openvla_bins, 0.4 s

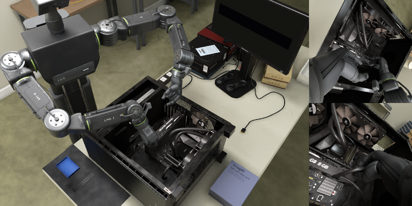R -10 172 1209, 2 52 85, 66 63 -40, 4, tips 10 29 105, 21 44 105, 6 48 105, -9 36 47, -18 36 43. L 53 -11 1178, -72 67 -18, -46 -65 -60, 18, tips 13 -18 104, 13 -61 105, 6 -37 62, -9 -34 55, -18 -33 50. Base. Camera 1169, -2 -68 -73

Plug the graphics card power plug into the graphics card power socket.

128 126 128 128 128 128 0 128 128 128 128 128 128 128 128 128 128 128 128 128 128 128 128 128 128 128 128 128 58 128 128 128 128 128 128 128 128 128 128 128 128 128 128 128 128 128 128
